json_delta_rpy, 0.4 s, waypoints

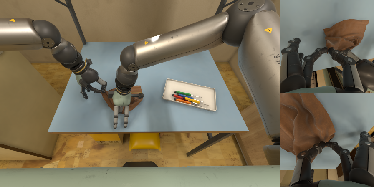R 421 106 19, -8 27 -96, -98 -20 3, 0, tips 0 -14 144, 23 90 139, 0 2 146, -23 90 139. L 494 190 73, 0 -28 -96, 0 -96 28, 0, tips 0 11 145, 23 -78 145, 0 -5 147, -23 -77 145. Base. Camera 127 1 573, 57 -1 -82, -1 -100 0

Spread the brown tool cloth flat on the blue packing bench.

{"right": {"position": {"x": -1.4, "y": -1.7, "z": 4.2}, "rotation": {"roll": -0.1, "pitch": 0.5, "yaw": 0.0}, "thumb": {"thumb_x": 0.0, "thumb_y": 25.8, "thumb_z": -13.8}, "index": {"index_x": 0.0, "index_y": -5.0, "index_z": 3.0}, "middle": {"middle_x": 0.0, "middle_y": -35.0, "middle_z": -26.8}, "ring": {"ring_x": 0.0, "ring_y": -10.7, "ring_z": 6.0}}, "left": {"position": {"x": 0.3, "y": 0.2, "z": 0.1}, "rotation": {"roll": 0.1, "pitch": 0.0, "yaw": 0.0}, "thumb": {"thumb_x": 0.0, "thumb_y": -26.3, "thumb_z": -14.8}, "index": {"index_x": 0.0, "index_y": -0.7, "index_z": -0.5}, "middle": {"middle_x": 0.0, "middle_y": 37.8, "middle_z": -27.7}, "ring": {"ring_x": 0.0, "ring_y": -0.1, "ring_z": -0.1}}, "base": {"forward": 0.0, "left": -0.1, "turn_left": 0.0}}
